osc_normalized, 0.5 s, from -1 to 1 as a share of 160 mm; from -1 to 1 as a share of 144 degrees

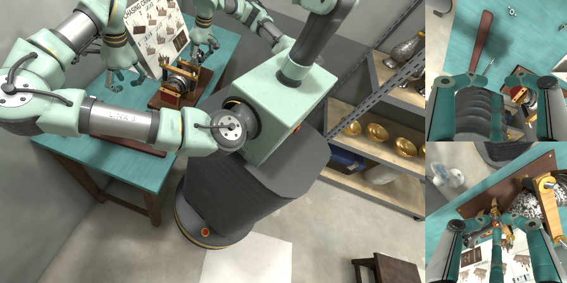R 426 -102 975, 1 0 -100, 58 81 0, 22, tips 0 -20 146, 19 8 147, -13 9 146. L 404 248 1029, 0 0 -100, 99 -13 0, 32, tips 0 25 132, 21 -12 133, -21 -12 133. Base. Camera -83 478 1522, 27 -50 -83, -71 -68 18

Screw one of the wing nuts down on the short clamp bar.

[0.008, 0.002, -0.006, -0.003, 0.003, 0.406, 0.61, 0.000, 0.000, 0.000, -0.001, 0.009, 0.000, -0.007, 0.004, 0.000, 0.004, -0.001, -0.001, 0.000, 0.000, 0.000, 0.54, 0.000, 0.000, 0.000, 0.000, 0.000, 0.000, 0.000, 0.000, 0.000, 0.000, 0.000, 0.000]
